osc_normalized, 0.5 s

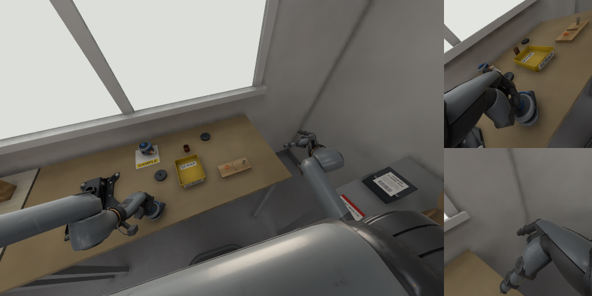R 490 -483 133, 73 31 -61, 40 -92 0, 71, tips 17 -13 122, 29 105 124, 6 44 75, -13 40 67. L 369 205 57, -3 -16 -99, -96 27 -2, 0, tips 14 -50 100, 24 -41 102, 6 -44 68, -13 -40 60. Base. Camera 120 -21 665, 60 -17 -78, -27 -96 0

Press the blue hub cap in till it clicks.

[0.000, 0.000, 0.000, 0.000, 0.000, 0.000, -0.47, 0.000, 0.000, 0.000, 0.000, 0.000, 0.000, 0.000, 0.000, 0.000, 0.000, 0.000, 0.000, 0.022, -0.009, 0.065, -0.005, -0.022, -0.004, 0.99, -0.007, 0.030, 0.018, -0.004, -0.026, 0.017, 0.000, 0.005, 0.032, -0.001, 0.002, 0.017, 0.000, 0.000, 0.000]
